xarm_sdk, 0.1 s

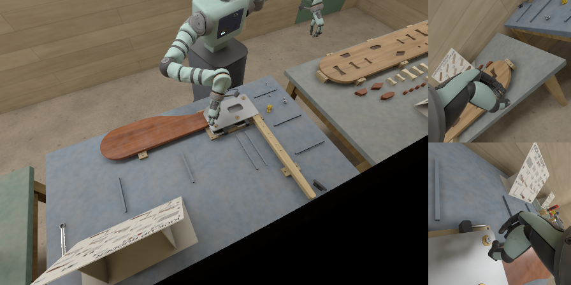R 552 -467 75, 0 0 -100, 41 -91 0, 9, tips 14 24 91, 14 55 92, 6 36 62. L 466 355 150, 0 0 -100, -98 20 0, 12, tips 13 -27 104, 18 -52 105, 3 -52 105. Base. Camera 1018 -820 845, -42 31 -85, 62 78 -3
right.set_servo_cartesian([551.9, -467.1, 74.8, 179.9, 0.2, 24.0])
right.set_gripper_position(99)
right.move_thumb(14.3, 23.5, 90.9)
right.move_index(14.4, 55.0, 91.9)
right.move_middle(5.7, 36.1, 61.6)
left.set_servo_cartesian([466.4, 355.0, 150.2, -179.7, 0.0, -101.5])
left.set_gripper_position(131)
left.move_thumb(13.0, -26.5, 104.1)
left.move_index(17.9, -51.5, 105.3)
left.move_middle(3.4, -51.5, 104.7)
base.move(0.0, 0.0, 0.0)

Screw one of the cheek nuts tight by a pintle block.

right.set_servo_cartesian([551.4, -468.0, 58.5, 179.7, 0.0, 26.9])
right.set_gripper_position(96)
right.move_thumb(14.4, 23.6, 90.6)
right.move_index(14.0, 54.7, 91.7)
right.move_middle(5.7, 36.2, 61.8)
left.set_servo_cartesian([466.4, 354.9, 150.1, -179.8, 0.0, -101.5])
left.set_gripper_position(137)
left.move_thumb(13.1, -26.4, 104.1)
left.move_index(17.9, -51.6, 105.4)
left.move_middle(3.4, -51.7, 104.8)
